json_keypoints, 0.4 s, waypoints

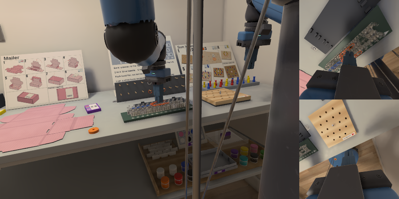R 435 -186 163, 14 0 -99, 0 -100 0, 2. L 427 165 57, 0 1 -100, -60 -80 0, 1. Base. Camera -223 172 250, 96 4 -28, 2 -100 -8
{"right": {"points": [417.8, -186.2, 282.2, 434.5, -175.7, 163.3, 434.6, -197.2, 163.4]}, "left": {"points": [427.6, 164.1, 176.6, 421.2, 156.4, 56.5, 433.7, 173.0, 56.6]}, "base": [0.0, 0.0, 0.000]}

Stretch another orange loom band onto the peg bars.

{"right": {"points": [419.6, -187.1, 282.6, 435.1, -173.9, 163.6, 435.1, -199.7, 163.5]}, "left": {"points": [420.6, 159.1, 176.3, 408.7, 155.1, 56.3, 431.8, 163.1, 56.3]}, "base": [0.0, -0.1, 0.000]}
